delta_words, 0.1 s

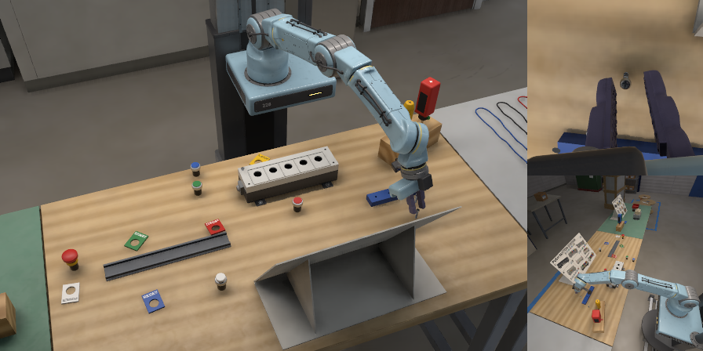R 393 1124 1017, 23 91 -35, -82 0 -57, 22. Base. Camera 1170, -1 70 71, 100 2 0

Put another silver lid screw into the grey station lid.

R left 2 down 6 near 1 B500500500
